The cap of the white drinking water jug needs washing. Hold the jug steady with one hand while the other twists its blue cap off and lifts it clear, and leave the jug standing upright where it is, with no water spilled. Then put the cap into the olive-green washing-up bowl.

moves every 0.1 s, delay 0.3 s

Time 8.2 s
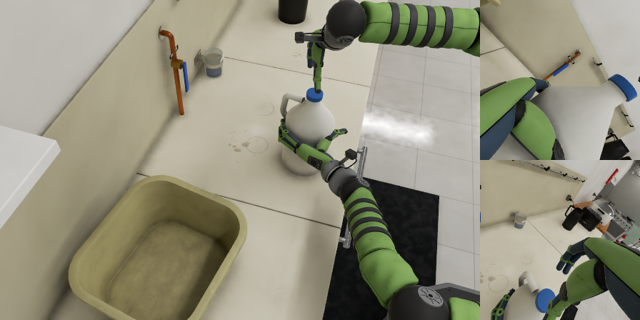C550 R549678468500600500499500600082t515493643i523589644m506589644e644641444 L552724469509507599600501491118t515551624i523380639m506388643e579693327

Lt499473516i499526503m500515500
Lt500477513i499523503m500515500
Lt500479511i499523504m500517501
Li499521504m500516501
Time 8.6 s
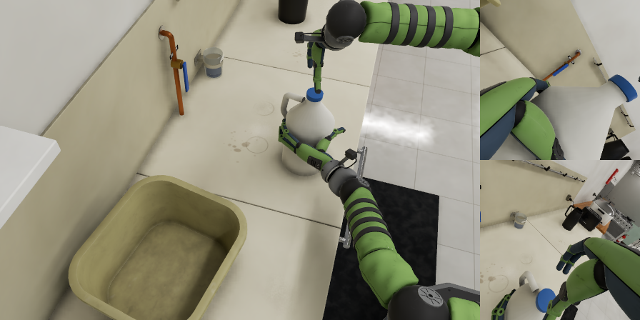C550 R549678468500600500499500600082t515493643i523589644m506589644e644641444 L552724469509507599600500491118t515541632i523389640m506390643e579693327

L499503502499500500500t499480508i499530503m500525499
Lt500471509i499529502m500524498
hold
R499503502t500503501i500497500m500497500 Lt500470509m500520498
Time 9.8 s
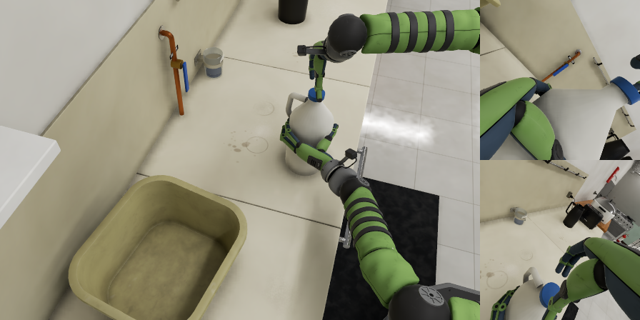C550 R552689467500600500499500600065t515500645i523581644m506581644e648638446 L552724469509507599600501491112t516528641i523400644m506401645e579693327

Rt499504500i500495500m500495500 Lt498478506
Rt500504500i500495500m500495500
Rt500505501i500495500m500495500
Rt500499500i500495500m500495500
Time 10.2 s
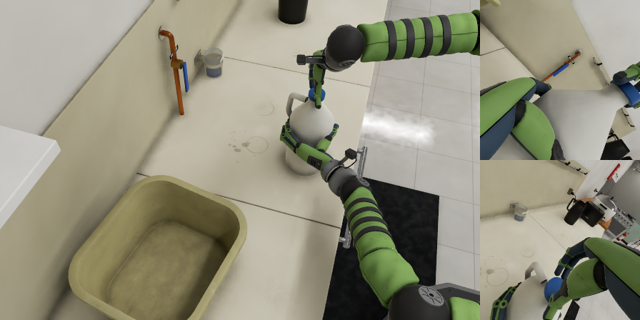C550 R552692467500600500499500600053t515506646i523574644m506574644e648638447 L552724469509507599600501491112t516528640i523401644m506401645e579693327

Rt500499500i500495500m500495500 L499503502
Ri500495500m500495500
Rt500508501i500496499m500499499
Rt501524502i499488496m500495497
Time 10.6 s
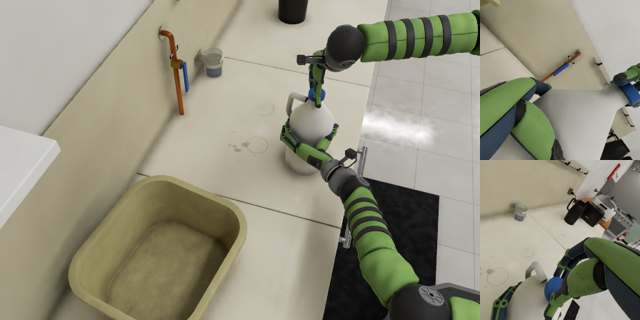C550 R552692467500600500499500600048t515506646i523569644m506568644e648638447 L552724469509507599600500491112t515528640i523401644m506401645e579693327

Rt502539501i498480493m500490496
Rt502541500i497477491m500488495 L499503502
R499502503t502541499i497475491m500485495
Rt503539498i496474490
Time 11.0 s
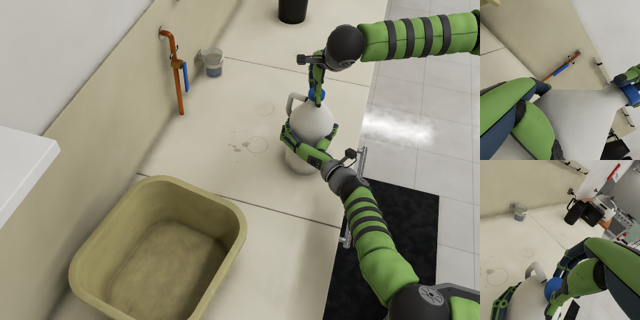C550 R552692467500600500499500600042t514511647i524568644m506568643e648638447 L552724469509507599600500491112t515528640i523401644m506401645e579693327

hold
hold
hold
R498503502500499500500
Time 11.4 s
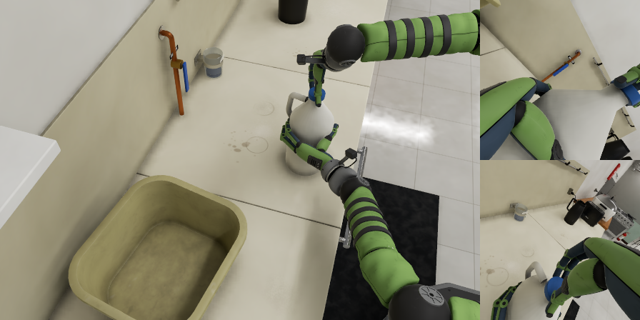C550 R552692467500600499499501600041t514512647i523568644m506568644e648638447 L552724469509507599600500491112t515528640i523401644m506401645e579693327

R498503502500498500500
R499503502500495500500
R499503502500492500500
R498503502500487500500
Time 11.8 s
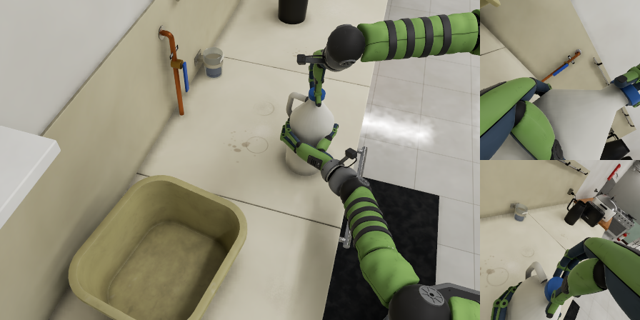C550 R552692467500600500498500600041t514512647i523568644m506568644e648638447 L552724469509507599600500491112t515528640i523401644m506401645e579693327

R498503502500481500500 L499503502
R498502503500472500500
R498502502500463500500e534480515
R498503502500458500500t496539498m501487495 Lt498478506i499527501m500520499
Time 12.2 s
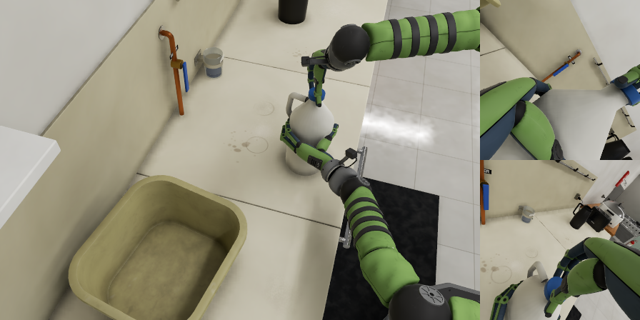C550 R552692467500600500484500599040t518512647i522568644m505567644e652635449 L552724469508507599600500492112t515528640i523401644m506401645e579693327

R497503501500456500500
R497503501500455501500t494539498
R497503501499455501500
R497503502499456501500t501539499
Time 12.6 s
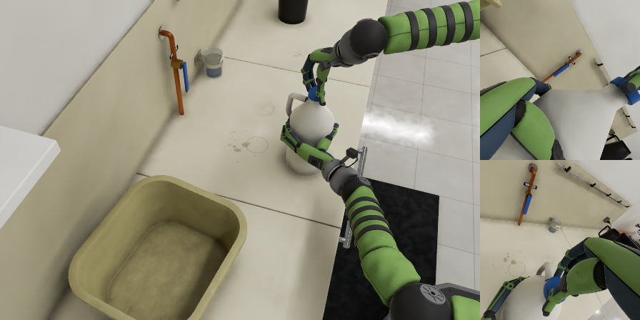C550 R552692467501600500441501581040t517512647i522568644m505567644e662631456 L552724469508507599600500492112t515528640i523401644m506401646e579692327

R497503503499457500500
R497503502500457500500t505538499m500484494
R497503502499456501500
R497503502499456501500
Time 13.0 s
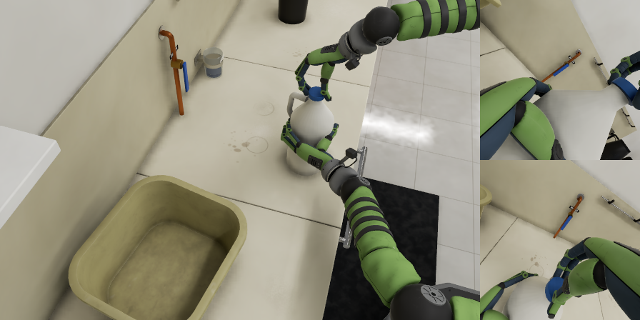C550 R552692467501600500405501532040t511512646i523567644m506568644e669631466 L552723469509507599600500491109t516527641i523403645m506403646e579693327

R497503502499456501500e498520528
R496503502499457500500
R496503502499457500500
R496503501499457500500t505539499
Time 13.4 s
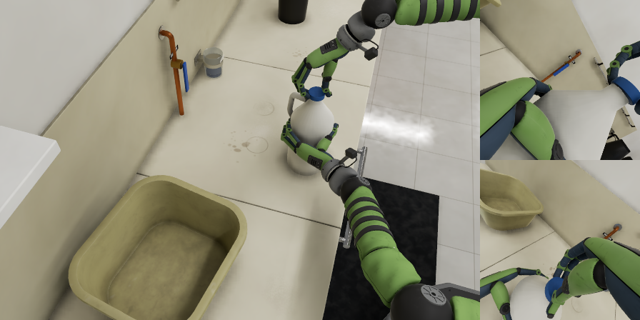C550 R552692467500600500401500485041t513512646i523567644m505568644e669638477 L552723469509507599600500491109t516527641i523403645m506404646e579693327

R496503500499457500500
R496504501499460500500
R496503501499464500500
R497503501499471500500
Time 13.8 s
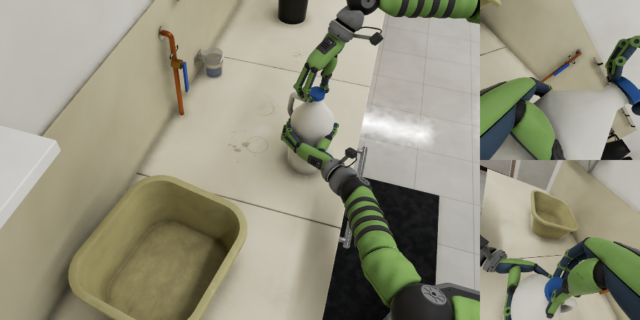C550 R552692468501600500427501432041t515512647i523567644m505567644e660651484 L552723469509507599600500491109t516527640i523404645m506404646e579693327

R496503500499478500500
R496504500499487500500 Li499523499m500515498
hold
hold
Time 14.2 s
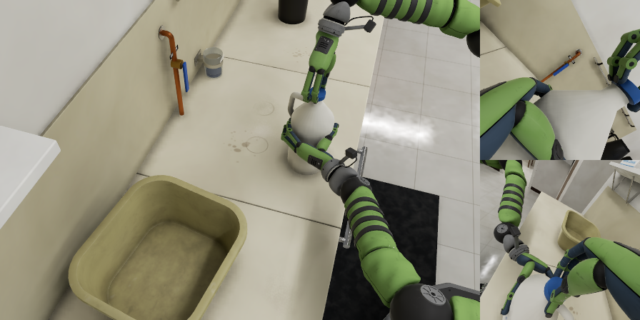C550 R552692468500600500454500411041t516512647i523567644m505567644e649661482 L552724469509507599600500491108t516527640i523404645m506404646e579693327

Rt501539499i497475491m501486495
hold
R497502502500500500500
R497502502
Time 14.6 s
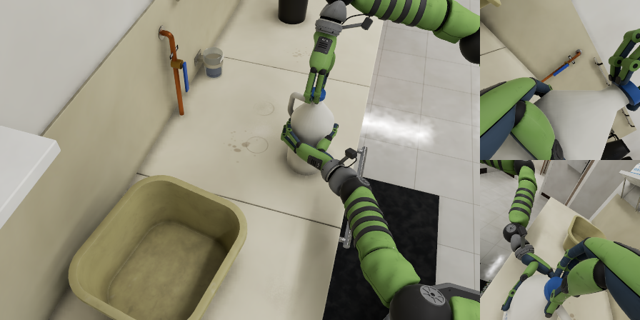C550 R552692468500600500456500410041t516512647i523568644m505567644e647662481 L552724469509507599600500491108t516527640i523404645m506404646e579693327

hold
hold
R498502502500500500500
hold
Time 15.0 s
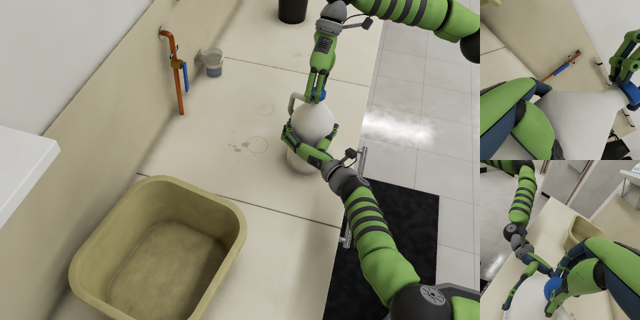C550 R552692468500600500456501410040t516512647i523568644m506567644e648662481 L552724469509507599600500491108t515527640i523404645m506404646e579693327

hold
hold
Rt500537499i497476491m500486495
R495502500t500517501i499488497m500493498
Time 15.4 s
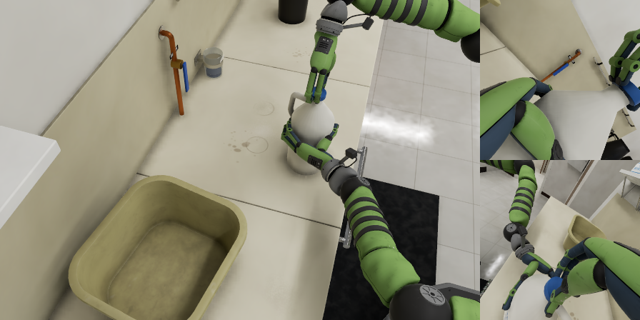C550 R553692468500600501456501410040t515512647i523568644m506568644e648661482 L552724469509507599600500491108t515527640i523404645m506404646e579693327

R494503499499500500500t501500500i500500501m500499500
R494503499499501500500t501499500i500501500m500501500
R495503500499503500500t500500501i499502500m500502500
R496502501500508500500t499501500i500503499m500503500
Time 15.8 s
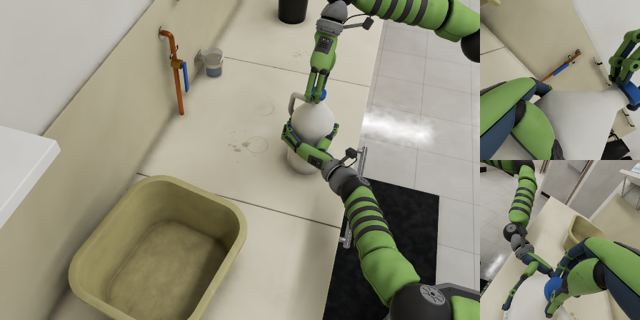C550 R553692468500600500456501410043t515510646i523568644m506567644e648662481 L552724469509507599600500491108t515527640i523404645m506404646e579693327

R497500502500513500500t499500500i500504500m500504500
R498498502500517500500t499494499i500510500m500511500
R499497501499522500500t500488498i500513500m500514500
R499497501499530500500t500487497m500511499
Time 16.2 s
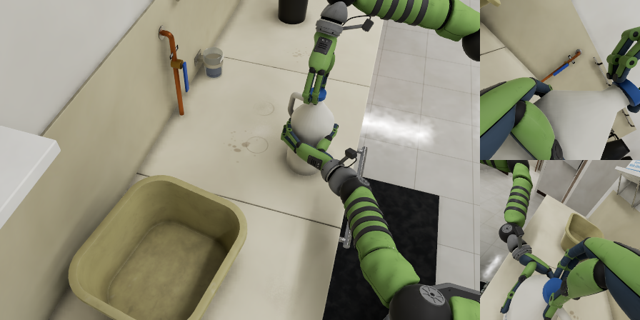C550 R552692467501600500448501415050t515506646i523571644m506570644e650660483 L552724469509507599600500491108t515527640i523404645m506404646e579693327

R499499502500539501500t500495498
R499500502500543501500t500501500
R500501502500545501500 L499503501
R499502502500545500500
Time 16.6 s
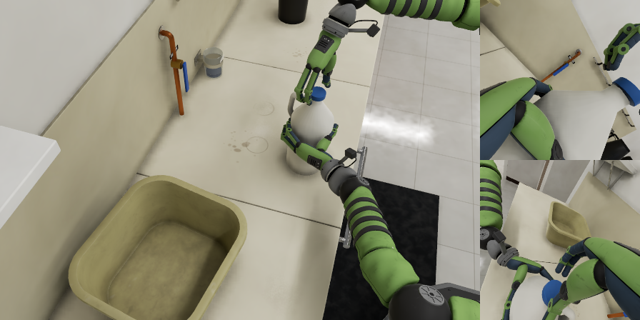C550 R552690467501600500421501439074t515494644i523584644m506584644e661650484 L552724469509507599600500491108t515527640i523404645m506404646e579693327

R498501501500546500500
R498501501500546500500
R498501501500546501500e508471460 L499503502
R498501501501545500500
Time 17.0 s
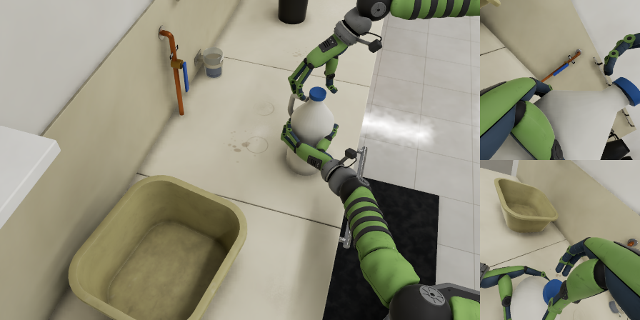C550 R552691467501600499400501499072t515496644i523584644m506584643e670636475 L552724469509507599600500491108t515527640i523404645m506404646e579693327

R498501501501545500500 Lt500478506
R498500501501546500500
R498501501501546500500
R498501501501546499500
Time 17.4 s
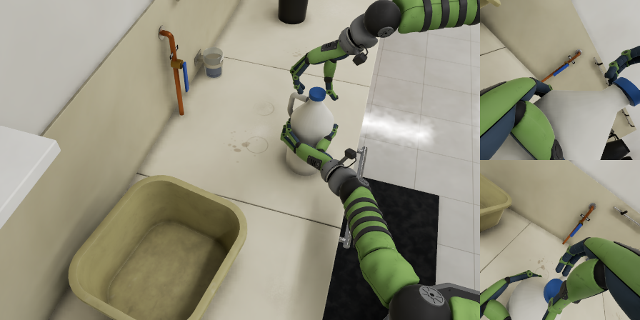C550 R552690467500600499415501553072t515496644i523584644m506584643e669630463 L552724469509507599600500491108t515527640i523404645m506404646e579693327

R498501501501545499500
R498501500501541499500
R498502500501534499500
R499502501501526499500
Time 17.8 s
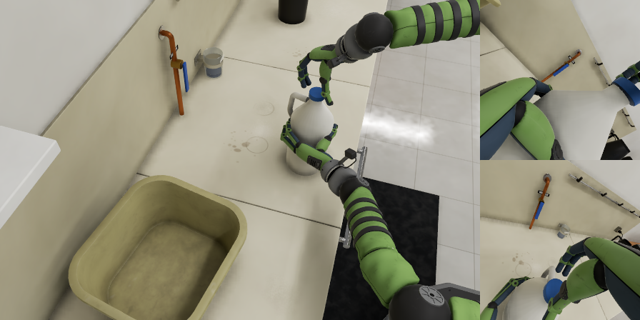C550 R552690467500600499452501588072t515496644i523584644m506584643e660631453 L552724469509507599600500491108t515527641i523404645m506404646e579693327

R499502501500518499500
R499502501500510499500
hold
hold
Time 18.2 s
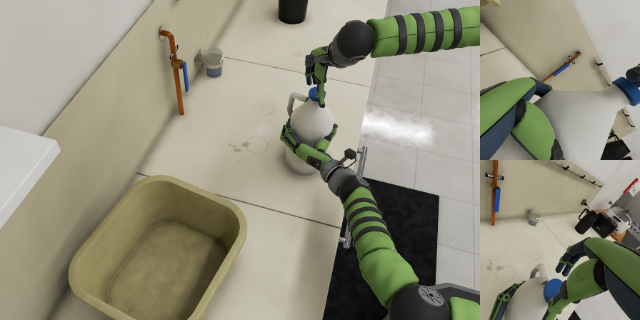C550 R552690467500600500487500599072t515496644i523584644m506584643e651635447 L552724468509507599600500491108t515527641i523404645m506404646e579693327

R499502501500500500500
hold
hold
R498502502
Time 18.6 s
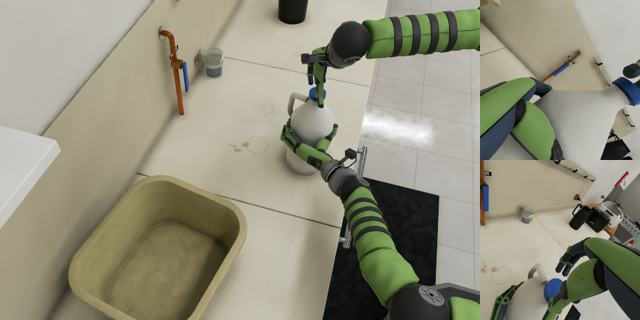C550 R552690467500600500491500600072t515496644i523584644m506584643e650636447 L552724469509507599600500491108t515527641i523404645m506404646e579693327

hold
R499503503500501500500t500505501i500495500m500495500
R500504503500503500500
R501505504500505500500t500505501i500495500m500495500
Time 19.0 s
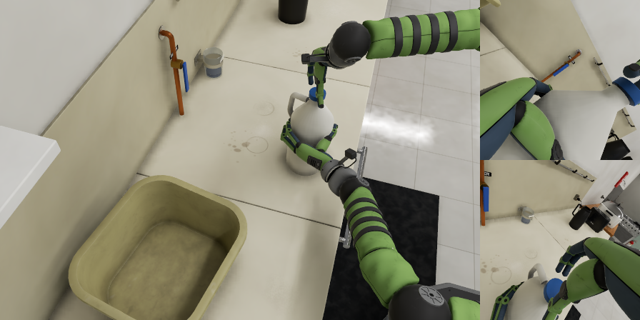C550 R552690467500600500491500600072t515497644i523584644m506584644e650636447 L552724469509507599600500491108t515527641i523404645m506404646e579693327

R500506503500505500500t500505501i500495500m500495500
R500506503499505500500i500495500m500495500
R499505502499504500500t500504500i500495499m500495500
R499504502t500504500i500494500m500495500
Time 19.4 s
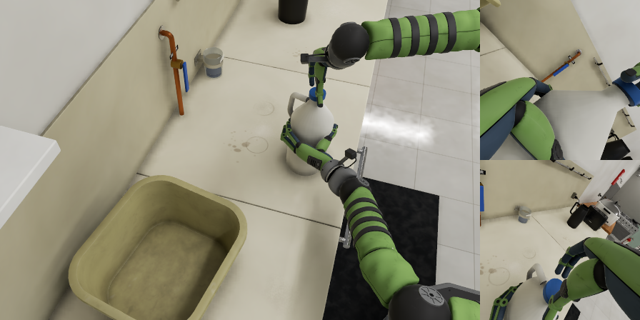C550 R552691467500600500495500600061t515502645i523578644m506578644e649636446 L552724469509507599600500491108t515527641i523404645m506404646e579693327

Rt500504500i500495500m500495500
Rt500499500i500496500m500495500
Ri500495500m500495500
Ri500495500m500495500
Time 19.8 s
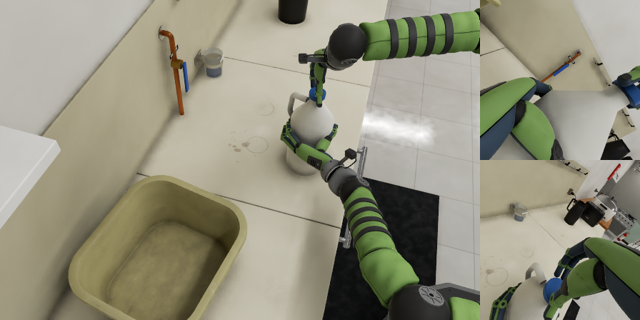C550 R553692467500600499499501600050t515506646i523571644m506572644e649637446 L552724468509507599600500491108t515527641i523404645m506404646e579693327

Ri500495500m500495500
R498502501500499499500i500501500m500495500
R498502501500496499500i500499500m501500500
R498502500500490500500t500508501i499495498m500499499e513490500
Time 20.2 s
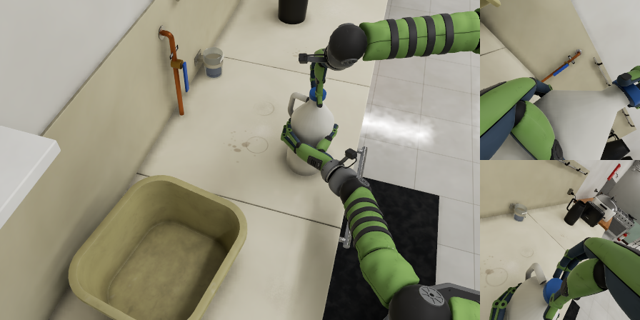C550 R553692468500600500499500600047t515504646i523566644m506565644e649637446 L552724469509507599600500491107t515527641i523404645m506404646e579693327

R498502500500482500500t500515502i499489497m500497498
R499502501500473500500t500519502i499487496m500494497
R498502501500465500500t501517502m500493498
R498502501499460500500t502517502i498486496m500492498 L498503502
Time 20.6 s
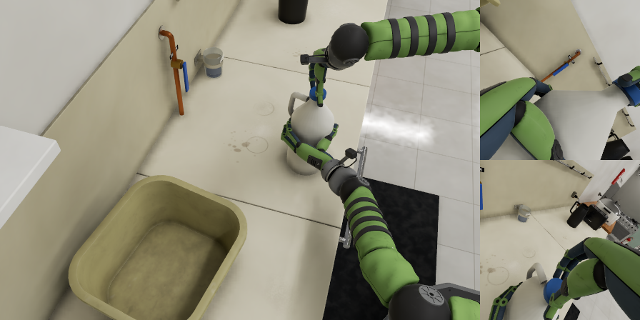C550 R553692468500600500484500599044t514507646i523566644m506566644e651636448 L552724469509507599600500491107t515527641i523404645m506404646e579693327

R498502501499458500500
R498503501499458500500
R498502501499458501500
R498502500499458501500
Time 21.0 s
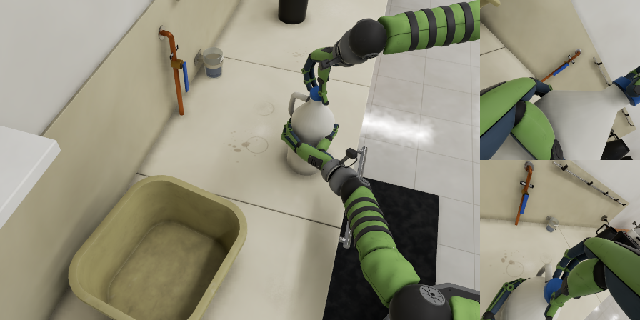C550 R553692468501600500438500579042t514508646i523566644m506565644e662631455 L552724469509507599600500491107t515527641i523404645m506404646e579693327

R498502501499458500500 L498503501
R498503501500458500500
R498503501500458500500 L498503501
R499503501499458500500
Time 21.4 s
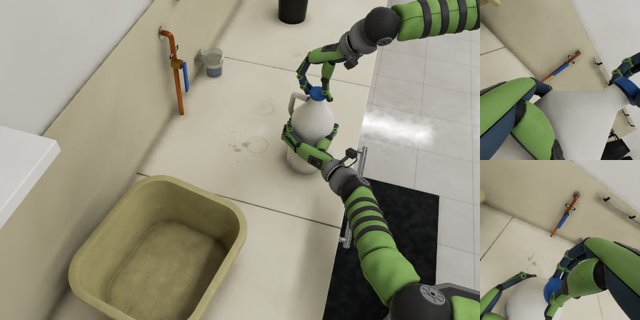C550 R553692468500600500407500536042t515508646i523566644m505565644e669630464 L552724469509507599600500491107t515527641i523404645m507404646e579693327

R499503501499458500500e501516527
R499503502499457500500
R499502502499457500500
R498502502499457499500
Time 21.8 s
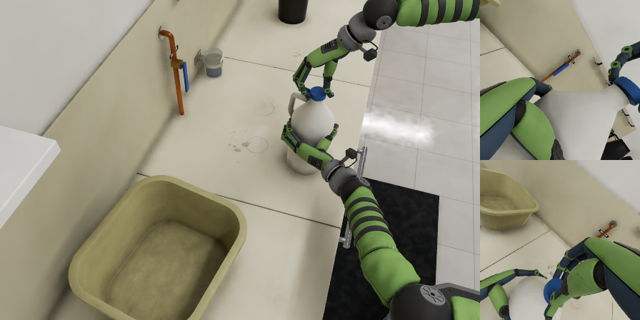C550 R552692467500600500401500484042t515508646i523565644m505565644e670636475 L552724469509507599600500491107t515527641i523404645m507404646e579693327

R498503501500458499500
R499503502500459500500
R499502502499463500500
R499502502499468499500
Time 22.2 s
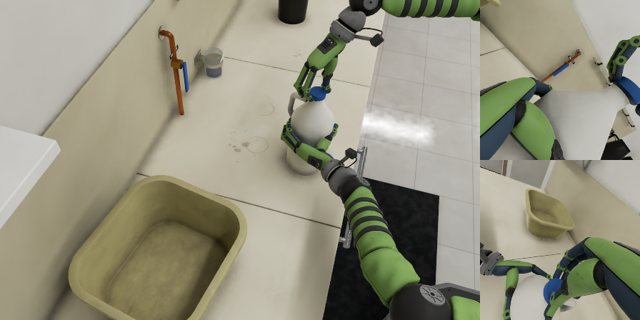C550 R552691467500600500419500441042t515508646i523565644m506565644e662649484 L552724469509507599600500491107t515527641i523404645m507404646e579693327

R498501502500475499500
R498499502500484499500
R498497502500492499500
R499497503
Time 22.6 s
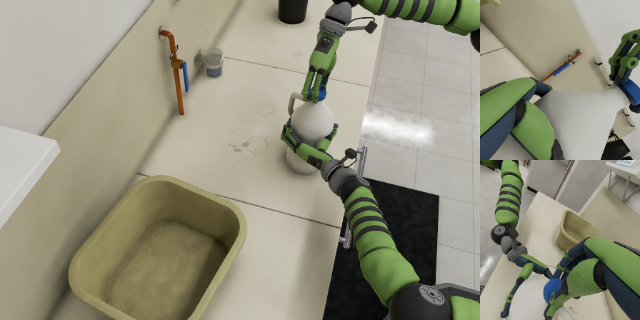C550 R552691467500600499451499413042t515507646i523565644m506565644e651660483 L552724469509507599600500491107t515527641i523404645m507404646e579693327

hold
hold
hold
hold
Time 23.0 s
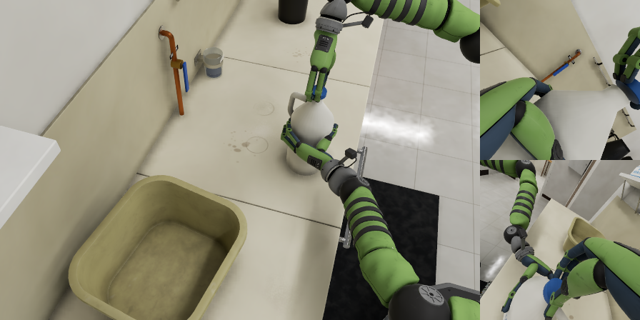C550 R553690467500600499457500410042t515508646i523565644m506565644e648661481 L552724469509507599600500491107t515527641i523404645m507404646e579693327

R497501502
R497499502
R497495502
R499489502
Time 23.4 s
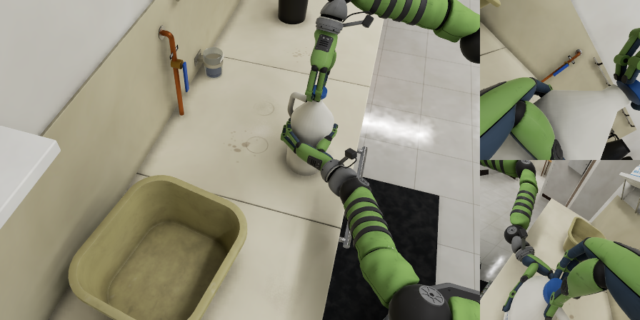C550 R553690467500600499457500410042t515508646i523565644m506565644e647661481 L552724469509507599600500491108t515527641i523404645m507404646e579693327

R503484501
R505482500
R506484500
R504490501
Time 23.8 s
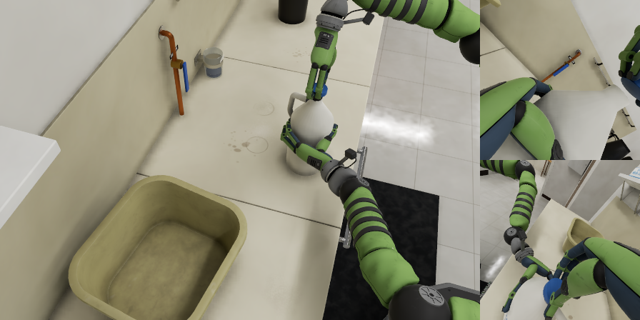C550 R554686467500600500457500410042t515508646i523565644m506565644e647660479 L552724468509507599600500491108t515527641i523404645m507404646e579693327

R501496501500500500500
R498500502
hold
hold
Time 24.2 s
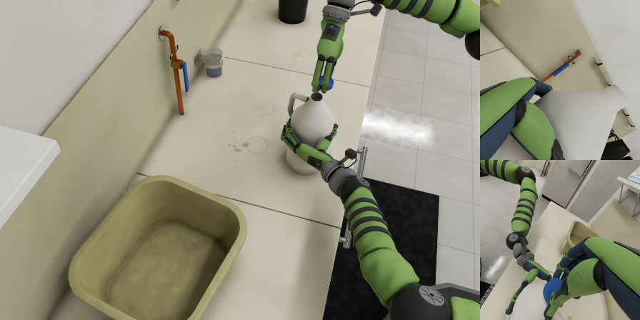C550 R556682467500600500457500410042t515508646i523565644m506565644e649658479 L552724469509507599600500491107t515527641i523404645m507404646e579693327

hold
hold
R498501503
R498500503
